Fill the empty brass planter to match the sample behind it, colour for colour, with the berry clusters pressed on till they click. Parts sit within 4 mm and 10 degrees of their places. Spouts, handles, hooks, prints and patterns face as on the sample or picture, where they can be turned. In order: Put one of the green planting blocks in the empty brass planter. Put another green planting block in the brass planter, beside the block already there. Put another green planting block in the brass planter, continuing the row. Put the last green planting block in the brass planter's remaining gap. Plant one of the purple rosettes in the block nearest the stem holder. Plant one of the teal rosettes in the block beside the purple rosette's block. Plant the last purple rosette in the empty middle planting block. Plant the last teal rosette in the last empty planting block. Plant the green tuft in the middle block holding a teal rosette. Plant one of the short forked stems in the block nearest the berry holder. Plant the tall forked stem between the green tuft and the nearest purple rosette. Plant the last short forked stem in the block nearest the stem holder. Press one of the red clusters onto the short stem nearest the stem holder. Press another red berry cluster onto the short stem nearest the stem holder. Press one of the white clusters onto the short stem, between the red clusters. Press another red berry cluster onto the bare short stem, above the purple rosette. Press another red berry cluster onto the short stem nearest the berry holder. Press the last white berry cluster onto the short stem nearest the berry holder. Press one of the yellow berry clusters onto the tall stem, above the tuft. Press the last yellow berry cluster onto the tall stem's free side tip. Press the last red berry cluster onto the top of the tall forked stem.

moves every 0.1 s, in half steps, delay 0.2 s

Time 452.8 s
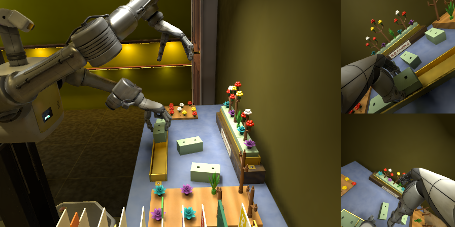C525 R502552498500600500600500500104t509490633i525612635m507613635r489613631e449522418 L481630493514599501401514500046t513482634i526419635m507419636r489454560e439615574

L508510498500500518500t499482497
L506516500500500512500t499482497e502496500
L502522502500500506500t499482496
L500524504t499482496
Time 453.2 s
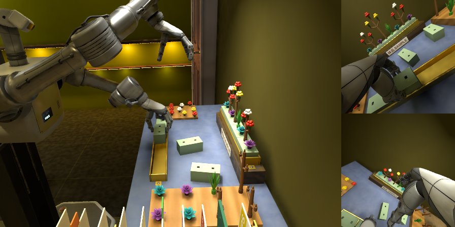C525 R502552498500600500600500500104t509490633i525612635m507613635r489613631e449522418 L482631493503600500400503500046t513481634i526419636m507419636r489454560e439615573

L498520504t499482496
L498512502t499482497
L498506500t499482497
Lt499482497
